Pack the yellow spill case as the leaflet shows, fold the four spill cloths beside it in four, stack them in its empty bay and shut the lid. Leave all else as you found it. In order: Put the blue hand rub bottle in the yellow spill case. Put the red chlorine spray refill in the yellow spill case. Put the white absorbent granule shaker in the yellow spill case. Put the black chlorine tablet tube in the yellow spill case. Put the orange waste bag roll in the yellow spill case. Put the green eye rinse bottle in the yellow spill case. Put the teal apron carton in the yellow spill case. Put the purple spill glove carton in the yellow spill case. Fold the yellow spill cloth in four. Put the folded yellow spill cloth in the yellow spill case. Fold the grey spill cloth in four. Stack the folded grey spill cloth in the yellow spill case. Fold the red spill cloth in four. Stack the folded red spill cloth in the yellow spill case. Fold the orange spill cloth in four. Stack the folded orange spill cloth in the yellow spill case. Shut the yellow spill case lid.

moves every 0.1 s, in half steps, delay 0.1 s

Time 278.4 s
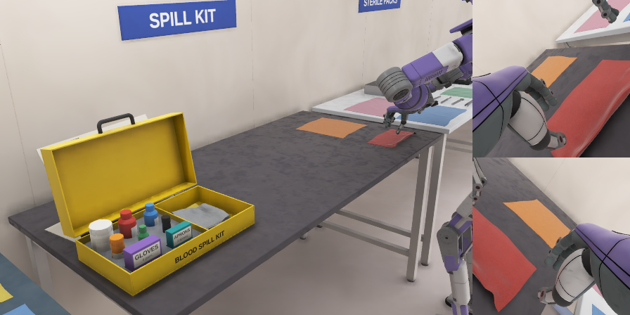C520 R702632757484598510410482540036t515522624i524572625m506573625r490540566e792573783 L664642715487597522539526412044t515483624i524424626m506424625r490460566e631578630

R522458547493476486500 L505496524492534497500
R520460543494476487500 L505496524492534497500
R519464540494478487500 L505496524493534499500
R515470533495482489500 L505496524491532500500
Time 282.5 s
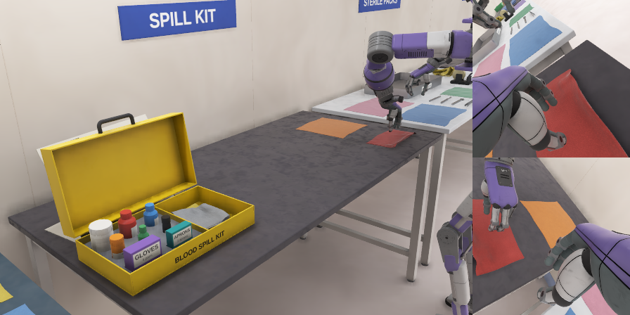C520 R710618773499600500401499514036t515522624i524572625m506573625r490540566e807554780 L672648735502600501433502426044t515483624i524424626m506424625r490460566e630551668

Le492560455
Le498566454
Le505568455
L498500501e511570457
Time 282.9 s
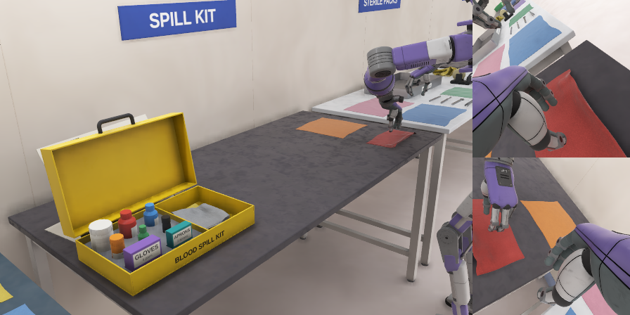C520 R710618773499600500401499514036t515522624i524572625m506573625r490540566e807554780 L672648735502600501433502426044t515483624i524424626m506424625r490460566e628563659

Le515572462
Le512550474
hold
hold
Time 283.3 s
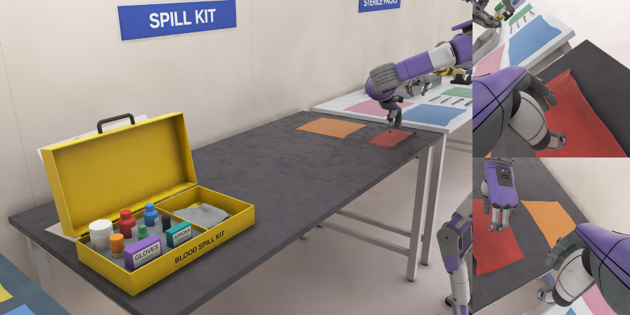C520 R710618773499600500401499514036t515522624i524572625m506573625r490540566e807554780 L672648735502600501433502426044t515483624i524424626m506424625r490460566e631576652

R500500500
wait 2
L503498501502502499500
L508496503505502496500
L514490507507504492500
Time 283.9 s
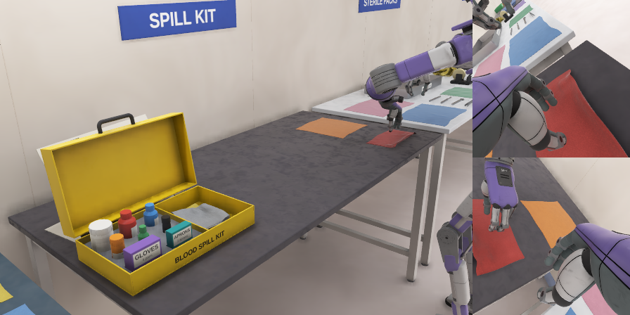C520 R710618773499600500401499514036t515522624i524572625m506573625r490540566e807554780 L672648735502600502432503427044t515483624i524424626m506424625r490460566e631577652

L519486508510506489500
L524480513514506487500e501502497
L527474516517506485500e501502497
L530466521522506481500e502506495
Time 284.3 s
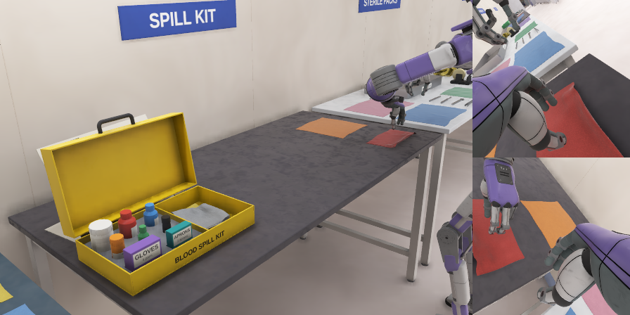C520 R710618772499600500401499514036t515522624i524572625m506573625r490540566e807554780 L677644737510599510430514430044t515483624i524424626m506424625r490460566e631578651

L530462526526506479500e503512492
L526456532530502479500e503512492
L519452535534498479500e505512491
L511448537535492481500e506512488
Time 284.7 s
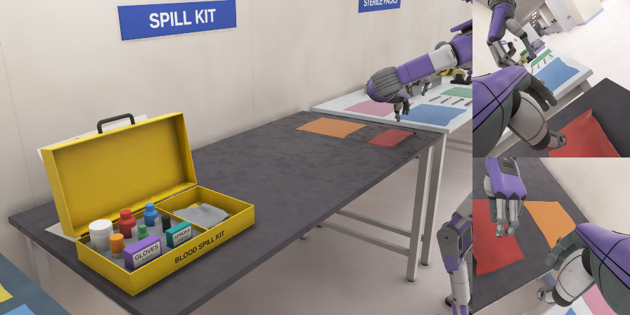C520 R710618772499600500401499514036t515522624i524572625m506573625r490540566e807554780 L683635744525593529432538437044t515483624i524424626m506424625r490460566e632579650

L502446541536486483500e506514488
L492448544535482486500e506516488
L476452542532476489500e506518488
L463458539528472493500e507516486
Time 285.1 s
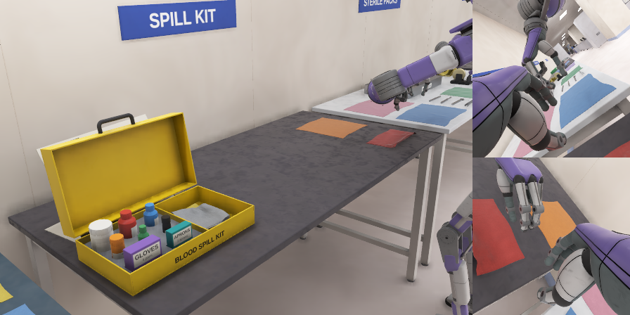C520 R710618772499600500401499514036t515522624i524572625m506573625r490540566e807554780 L683624754530579554444560443044t515483624i524424626m506424625r490460566e633582648

L455470537523468498500e507516488
L443480534517464503500e509516487
L437498525507462506500e509520487
L434510520497460508500e510520489
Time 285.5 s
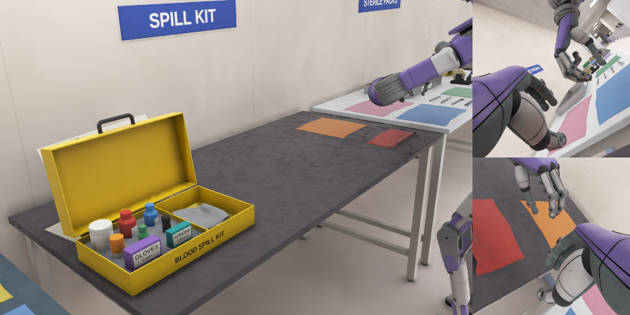C520 R710618773499600500401499514036t515522624i524572625m506573625r490540566e807554780 L672618762516570570458569441044t515483624i524424626m506424625r490460566e634585645

L434528511488462512500e510520493
L439540502478468515500e514520496
L449556491467474515500e514524498
L466564479459482513500e516524501
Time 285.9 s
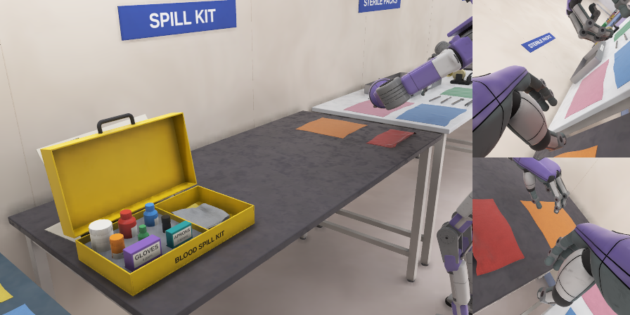C520 R710618773499600500401499514036t515522624i524572625m506573625r490540566e807554780 L657625763492578563470558424044t515483624i524424626m506424625r490460566e636589644

L485570467454494511500e515524504
L501564460453506509500e516522506
L517560452453516504500e516522506
L530550451458522500500e516520506
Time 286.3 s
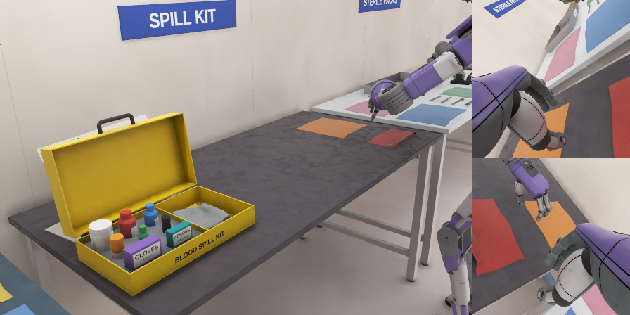C520 R710618773499600500401499514036t515522624i524572625m506573625r490540566e807554780 L655639755485593534468528409044t515483624i524424626m506424625r490460566e639593644

L538540449463528497500e514518507
L542530449466532494500e513516505
L542518454472534491500e512516506
L539510462481532492500e510512506
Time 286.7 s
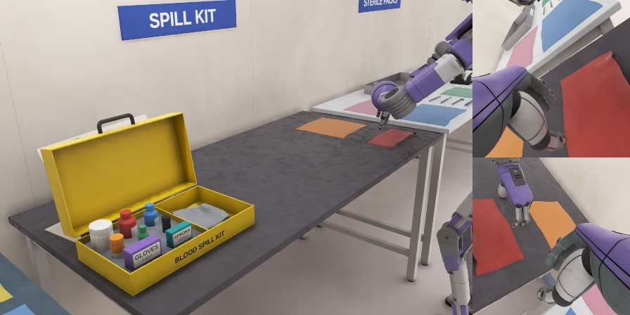C520 R710618772499600500401499514036t515522624i524572625m506573625r490540566e807554780 L663647743493599511450506414044t515483624i524424626m506424625r490460566e642597645

L533506467485528492500e508510503
L527500474489522492500e508508503
L520500482492516493500e505506502
L513500490496510495500
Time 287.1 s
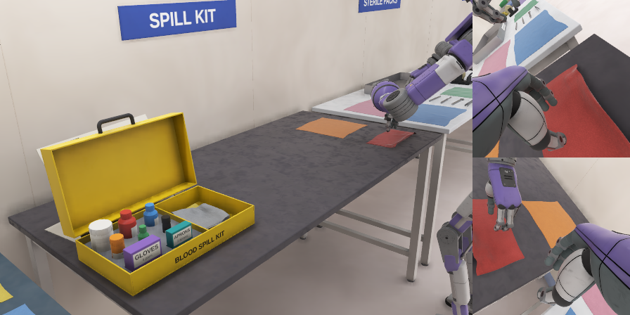C520 R710618773499600500401499514036t515522624i524572625m506573625r490540566e807554780 L670648736500600502435502424044t515483624i524424626m506424625r490460566e644600646

hold
hold
hold
L500510500
L500522500
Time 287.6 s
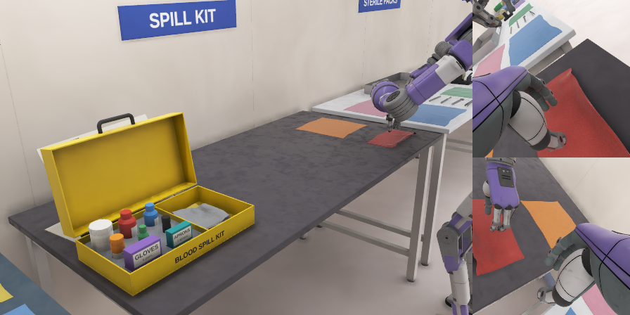C520 R710618773499600500401499514036t515522624i524572625m506573625r490540566e807554780 L671648735501600501432501426044t515483624i524424626m506424625r490460566e645600646

L500530500
L498530501
L500524500
L500518500
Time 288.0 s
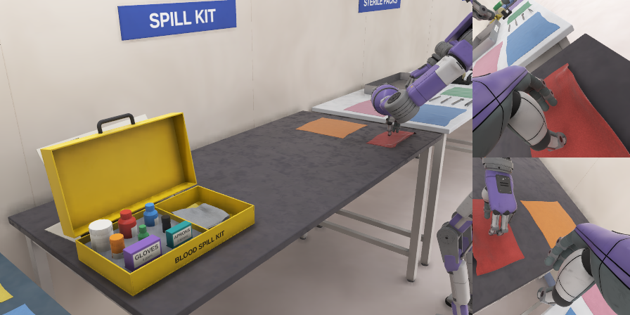C520 R710618773499600500401499514036t515522624i524572625m506573625r490540566e807554780 L671653735501600501432501426044t515483624i524424626m506424625r490460566e646602646

hold
L500504500
hold
hold
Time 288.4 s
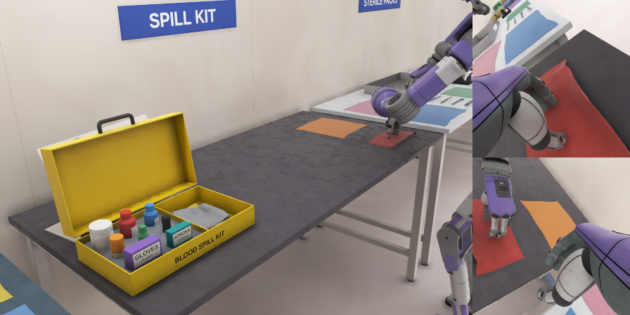C520 R710618773499600500401499514036t515522624i524572625m506573625r490540566e807554780 L671656735501600501432501426044t515483624i524424626m506424625r490460566e647602646

hold
L500502500
L500506500
L500508500
L500508500
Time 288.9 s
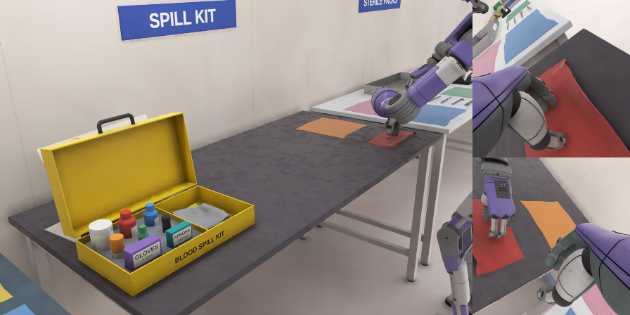C520 R710618773499600500401499514036t515522624i524572625m506573625r490540566e807554780 L671657735501600501433501426044t515483624i524424626m506424625r490460566e647603646

L500508500
L500510500
hold
Lt500497500i500502500m500502500
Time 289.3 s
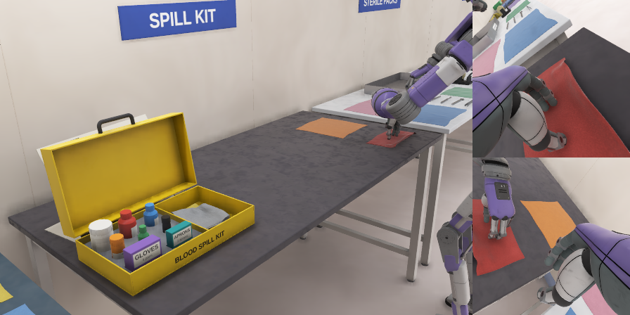C520 R710618772499600500401499514036t515522624i524572625m506573625r490540566e807554780 L671657735501600501433501426045t515483624i524424626m506424625r490460566e647603646

L499508498t500493499i500504499m500503499
L499506498502500499500t501486498i500507499m500506499r500500497
Lt501481496i499509498m500507498
Lt501482496i499509498m500508498r500500497
L500506500i499507499m500506499r500500497
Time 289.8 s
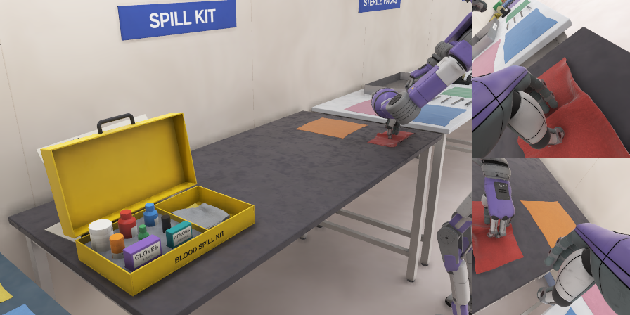C520 R710618772499600500401499514036t515522624i524572625m506573625r490540566e807554780 L671658735501600501433502426026t516471622i523430624m506430624r490460563e647603646

Lt500499500i500503500m500503500
L499506498t499504502i500501501m500500501r500500497
Lt499506503i501499501r500499497
Lt500506502m500499501
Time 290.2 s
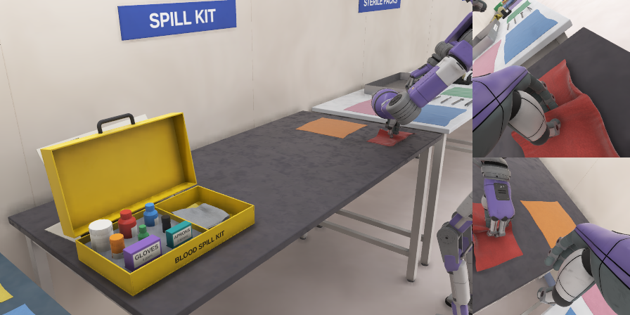C520 R710618772499600500401499514036t515522624i524572625m506573625r490540566e807554780 L671658736501600502433503426013t516464621i523436624m506435623r490460560e648603646

Lt500505502
L499508498t500507502i500498501m500499501r500500502
Lt499509502i500495501m500497501r500501505
Lt499511502i500494501m500496501r500501506
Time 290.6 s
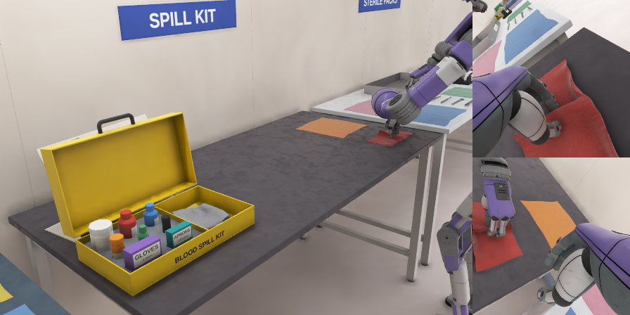C520 R710618772499600500401499514036t515522624i524572625m506573625r490540566e807554780 L671658736501600502433503426016t516466622i523436624m506434624r490459559e648603646

Lt499511502i501494501m500496501r500500506
Lt500511502i501495501m500496501
L498508496t500506502i501499501m500500501
Lt500499501m500502500r500500499
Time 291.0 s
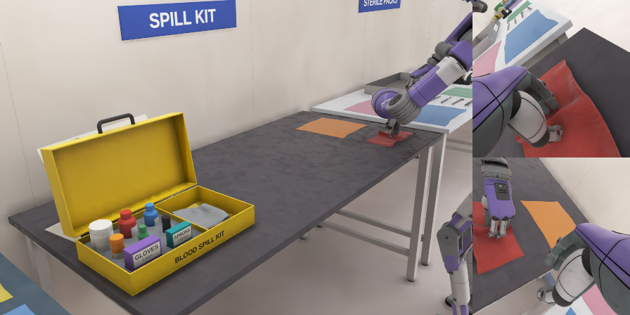C520 R710618772499600500401499514036t515522624i524572625m506573625r490540566e807554780 L671657736501600502433502426027t515472623i524431625m506430625r490460566e648603646

Lt501493499i499503499m500504499r500500497
L498508496t501489498i499506499m500506498
Lt501490497m500506498r500500497
L499506498t501488496i499507498m500506498r500500497
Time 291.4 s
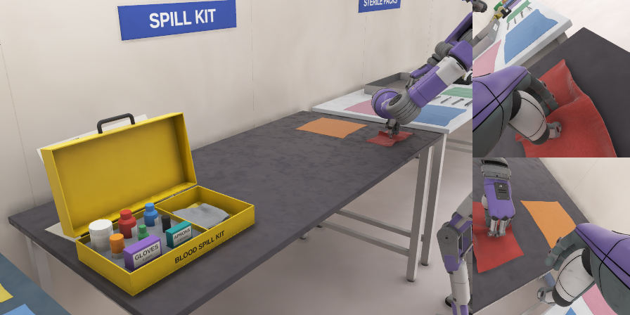C520 R710618772499600500401499514036t515522624i524572625m506573625r490540566e807554780 L671658736501600502433502426015t515465622i523434625m506436624r490460563e648603646

Lt501489496i499507498m500506498
Lt501489496i499507498m500506498r500500497
L499506498t501491497
Lt501493498i500505499m499503499r500499497
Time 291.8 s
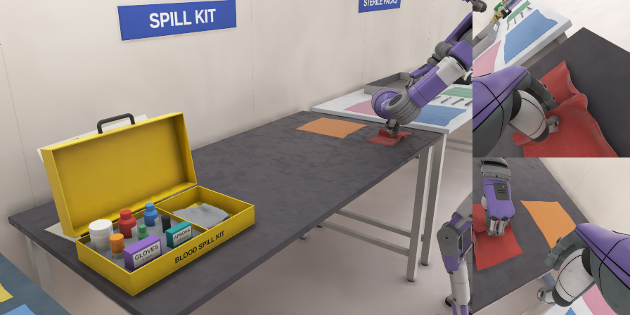C520 R710618772499600500401499514036t515522624i524572625m506573625r490540566e807554780 L671658735501600502433502426003t516458620i523439623m506441622r490459560e648603646

L499508498t501496499i500504500m499502500
Lt501499500i500502500m500501500r500499498
Li500503500m500502500r500499498
Lt501497500
Lt501493498i500505499m500504499
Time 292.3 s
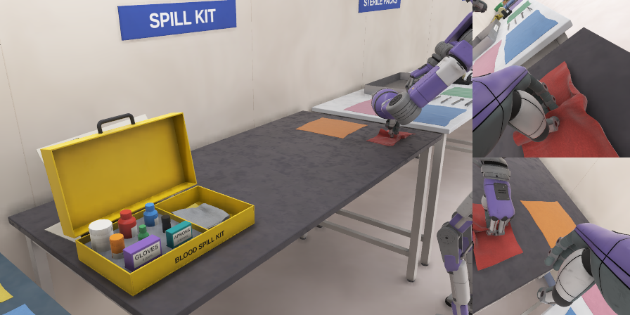C520 R710618772499600500401499514036t515522624i524572625m506573625r490540566e807554780 L671658736501600502433503426004t516459621i523440624m506441623r490458556e648603646

L499508498t502484494i499509497m500508497r500499500
Lt502482492i499511496m500509496
Lt503481491i498511496m499510496
L499506498t503481491i498511497
hold
Lt503480491i499512496m500510496
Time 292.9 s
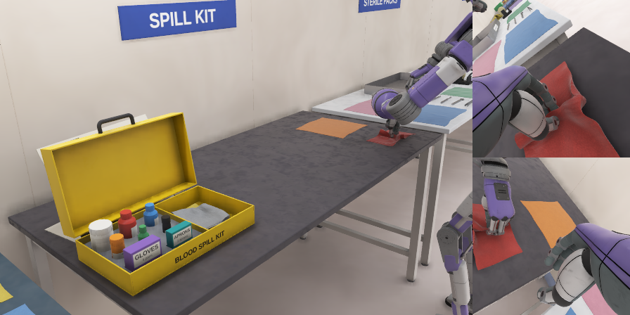C520 R710618772499600500401499514036t515522624i524572625m506573625r490540566e807554780 L671658736501600502433502426000t515458621i523441624m505443623r490457556e648603646

L497508499t503479491
Lt503479490i498512496m500510495
Lt503478490
Li497512496m499511495
hold
Li498513496
L500500500500500500500t503477489i498513495
L499494498
L497488499i498513495m499511495
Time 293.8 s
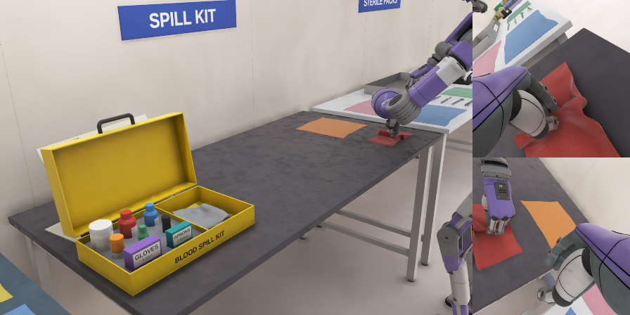C520 R710618772499600500401499514036t515522624i524572625m506573625r490540566e807554780 L672657736502600502432502426000t515458622i523442625m506444624r490457556e648603646

L497480499
L500470500
L500464500m499512494
L500458500498500501500
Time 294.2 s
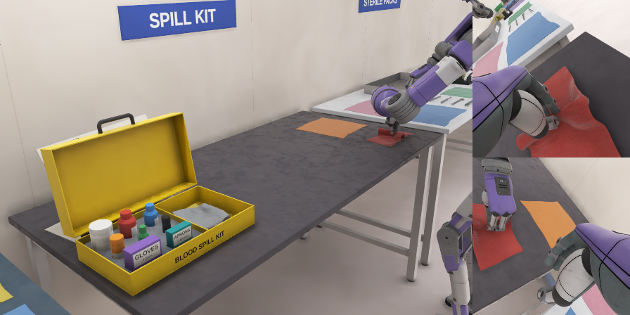C520 R710618773499600500401499514036t515522624i524572625m506573625r490540566e807554780 L671653735501600502433503426000t515457622i523444624m506444624r490457556e646602645

L500452500
L500446500
L499444498
L499444498
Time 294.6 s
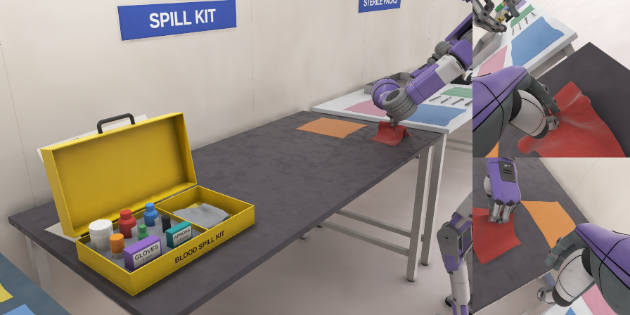C520 R710618773499600500401499514036t515522624i524572625m506573625r490540566e807554780 L671643735501600501433502426000t515457622i523444624m506444624r490457556e644599646

L500446496
L498446492
L497448488
L495446485
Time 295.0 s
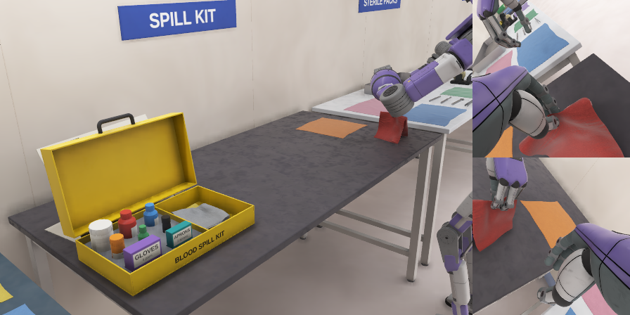C520 R710618773499600500401499514036t515522624i524572625m506573625r490540566e807554780 L671632734501600502433502426000t515457622i523444624m506444624r490457556e641595646

L494454483
L494462483
L497472488
L498480492
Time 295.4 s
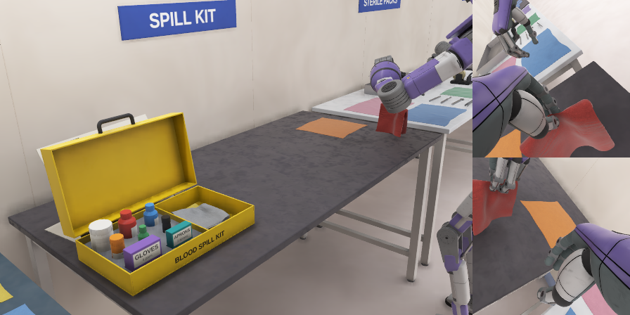C520 R710618773499600500401499514036t515522624i524572625m506573625r490540566e807554780 L670622731501600502433502426000t515457622i523444624m506444624r490457556e638591644

hold
hold
hold
hold
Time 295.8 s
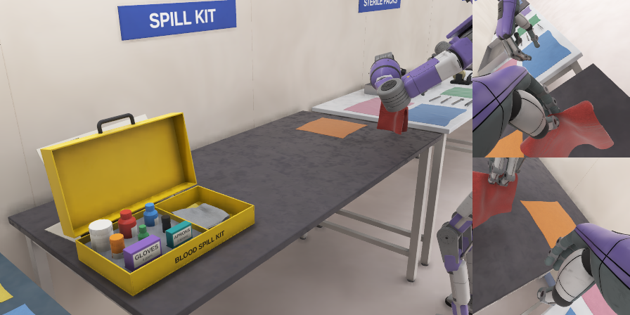C520 R710618773499600500401499514036t515522624i524572625m506573625r490540566e807554780 L670619730501600501433502426000t515457622i523444624m506444624r490457556e637590644

hold
hold
hold
hold
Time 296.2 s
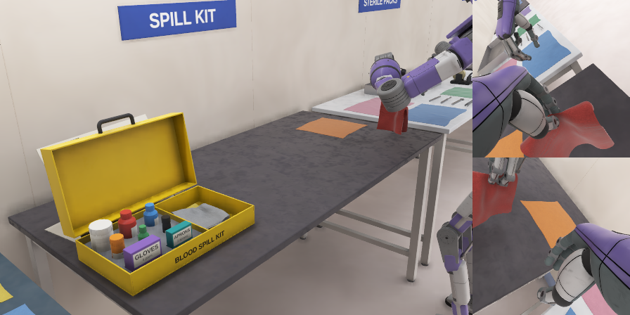C520 R710618773499600500401499514036t515522624i524572625m506573625r490540566e807554780 L670619730501600501433502426000t515457622i523444624m506444624r490457556e637590644

hold
hold
L494500492500496500500
L487498482500490500500
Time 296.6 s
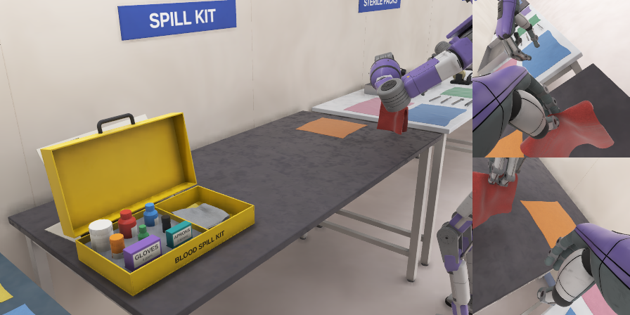C520 R710618773499600500401499514036t515522624i524572625m506573625r490540566e807554780 L670619730501600501433502426000t515457622i523444624m506444624r490457556e637590644

L477498471500484500500
L470500461500478500500
L465500454500474500500
L464500453499472498500
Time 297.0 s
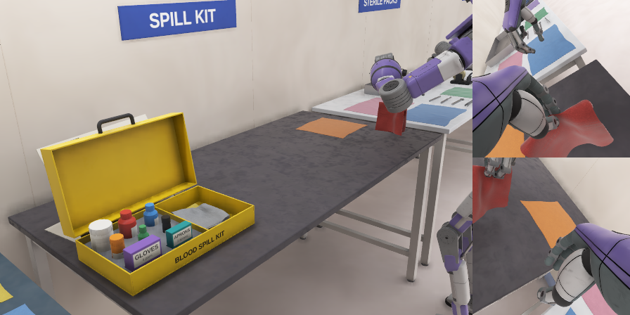C520 R710618773499600500401499514036t515522624i524572625m506573625r490540566e807554780 L665619724501600502441502419000t515457622i523444624m506444624r490457556e637589635

L464498453499472498500t504477489
L464500453498472501500
L464500453498472501500
L464500453498472501500
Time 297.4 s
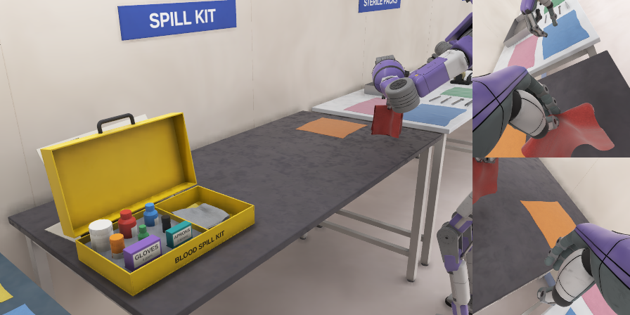C520 R710618773499600500401499514036t515522624i524572625m506573625r490540566e807554780 L658619714501600501459501409000t515457622i523444624m506444624r490457556e637585621

L464498453500472500500i498512495
L464498453500472500500
L463500454500472500500
L464500453498472501500
